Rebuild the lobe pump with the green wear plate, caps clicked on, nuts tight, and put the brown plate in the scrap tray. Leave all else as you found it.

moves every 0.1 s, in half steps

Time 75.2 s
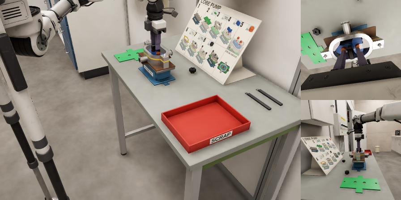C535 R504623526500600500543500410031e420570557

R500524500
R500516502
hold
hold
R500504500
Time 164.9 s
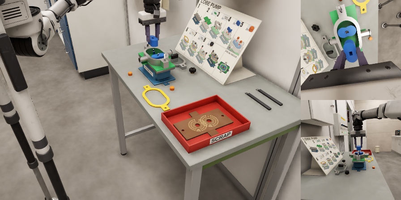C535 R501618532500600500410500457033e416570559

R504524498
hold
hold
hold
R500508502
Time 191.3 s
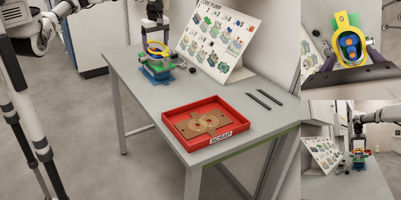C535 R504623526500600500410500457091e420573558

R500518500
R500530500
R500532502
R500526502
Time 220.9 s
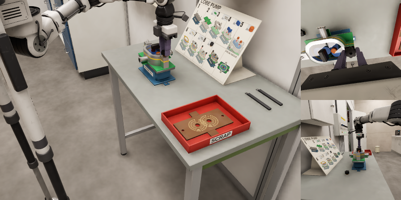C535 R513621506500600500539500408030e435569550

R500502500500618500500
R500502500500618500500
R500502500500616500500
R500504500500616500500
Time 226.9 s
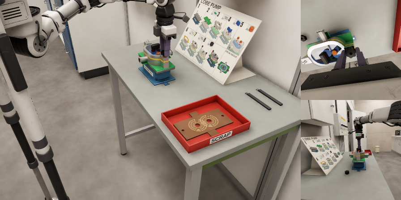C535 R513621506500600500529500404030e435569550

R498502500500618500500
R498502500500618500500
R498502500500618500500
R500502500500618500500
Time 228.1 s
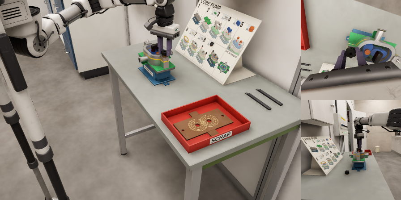C535 R513621506500600500427500569030e436576551

R500504502500618500500
R500504500500618500500
R500504500500610502510
R500504500500570502500
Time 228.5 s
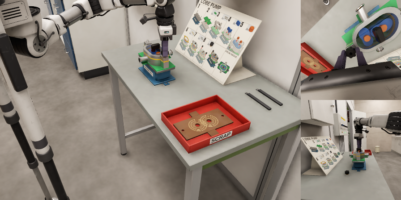C535 R513622506500600500500500600030e436579551

R500504500500526500500
hold
hold
hold
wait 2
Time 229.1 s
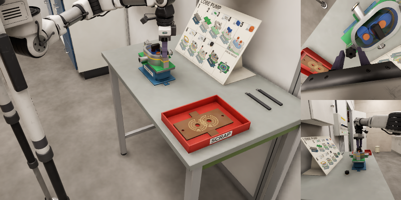C535 R513622506500600500504500600040e436579551

R500500500500452500500
R500500500500402500500
R500500500500384500500
R500500500500382500500
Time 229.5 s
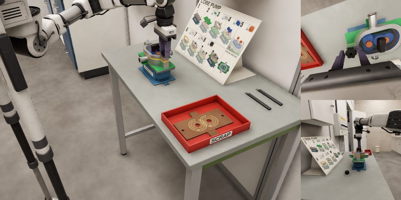C535 R513622506500600500460500592040e436577551

R500500500500382500500
R500498500500382500500
R500498502500382500500
R500500502500382500500e500490498
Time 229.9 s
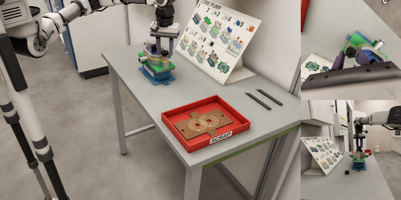C535 R513622506500600500402500517040e435573551

R500500500500382500500
R500500500500382500500
R500498500500384500500
R500500500500384500500
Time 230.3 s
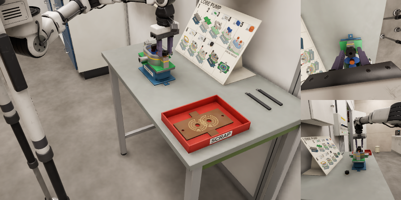C535 R513622507500600500417500444040e435570550

R500500500500382500500
R500500500500382500500
R500498500500382500500
R500500500500382500500
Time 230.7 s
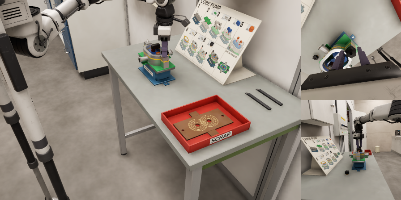C535 R513622506500600500500500400040e434565549

R500500500502382500500e496480496
R500500500502382500500
R500500500500382500500
R500498500500384500500e498498500
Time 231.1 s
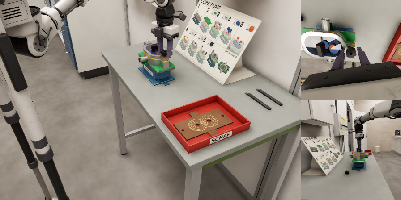C535 R513622507500600500569500428040e433560548

R500498500500384500500e498504502
R500500500500382500500
R500500500500382500500e500500500
R500500500500390500460e502508502
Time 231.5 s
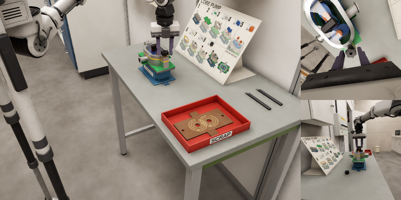C535 R513621507500600500600500507040e433560548

R500502500500430500500
hold
hold
R500500500
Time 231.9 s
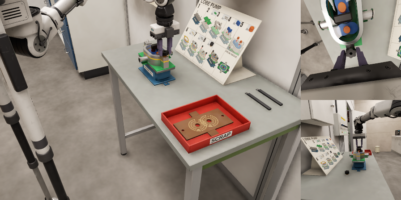C535 R513622506500600500589500546031e433560548

hold
R500500500500508500500
R500500500500546500500
R500500500500586500500
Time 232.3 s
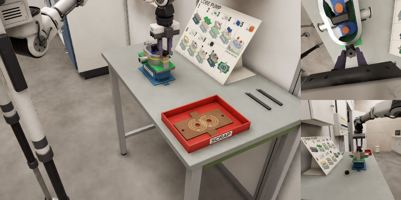C535 R513622506500600500591500541030e433560548

R500500500500606500500
R500500500500612500500
R500502500500612500500
R500502500500610500500
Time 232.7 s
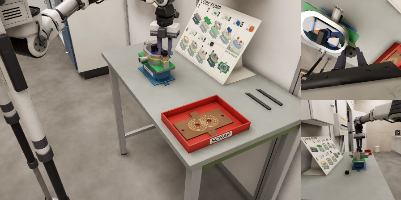C535 R513622506500600500589500455030e434565549

R500502500500610500500
R500502500500612500500
R500502500500612500500
R500502500500612500500
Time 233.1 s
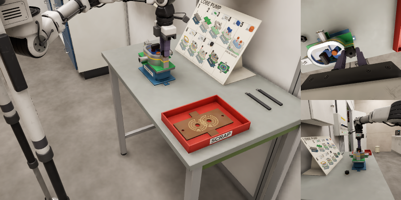C535 R513622506500600500528500404030e435570550

R500502500500612500500
R500502500500612500500
R500502500500610500500
R500502500500610500500
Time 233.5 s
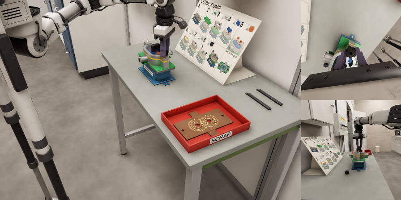C535 R513622506500600500457500410030e435573551

R500502500500612500500e504524502
R500504500500612500500
R500504500500612500500
R500504500500612500500
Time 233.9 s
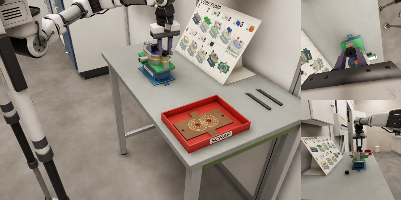C535 R513622506500600500405500470030e436577551

R500504500500610500500
R500504500500610500500e498490500
R500504500500612500500e496482500
R500504500500604500500
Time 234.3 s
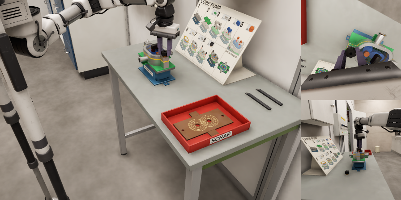C535 R513622506500600500419500558030e436576551

R500504502500566500500
hold
hold
R500504500500502500500
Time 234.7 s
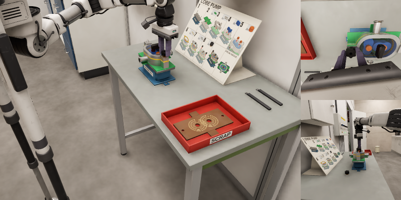C535 R513622506500600500438500579030e436577551

hold
hold
R500504500500536502500
R500504500500566502500
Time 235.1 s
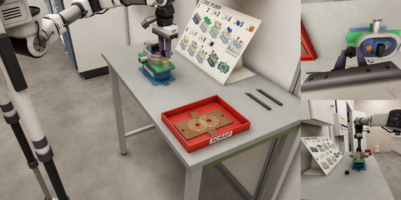C535 R513622506500600500447500585030e436577551

R500504500500552500500
hold
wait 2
R500504500500502500514
hold
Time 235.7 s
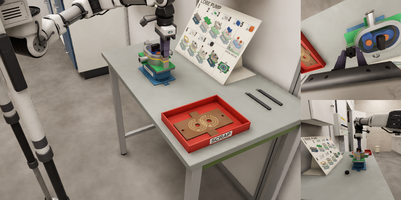C535 R513622506500600500467500594030e436578551

hold
hold
hold
hold
hold
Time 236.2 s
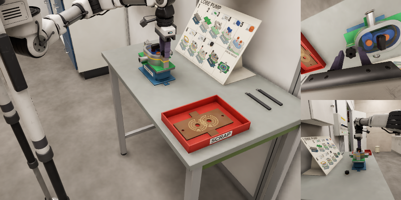C535 R513622506500600500468500595044e436578551

hold
R500482500
R500460502500498500500e496464496
R500440504500488500500e492438492
